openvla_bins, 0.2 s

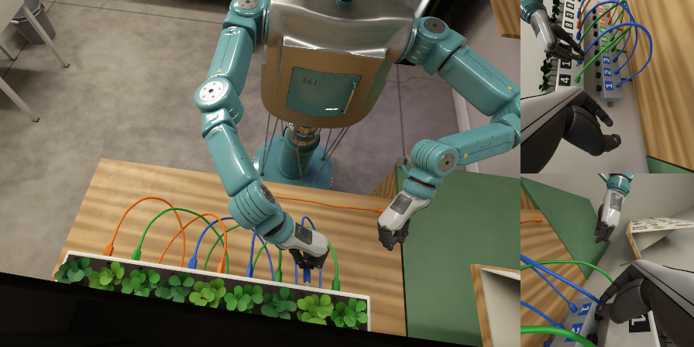R 102 198 674, 5 74 67, 98 7 -16, 0, tips 15 38 124, 16 56 126, 7 45 63. L 325 165 740, 27 80 53, 84 -46 27, 8, tips 15 -30 124, 15 -64 126, 6 -44 74. Base. Camera 975, 3 -44 -90

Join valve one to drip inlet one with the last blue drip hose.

128 131 126 128 128 128 0 128 128 128 128 128 128 128 128 128 128 128 128 128 128 128 22 128 128 128 128 128 128 128 128 128 128 128 128
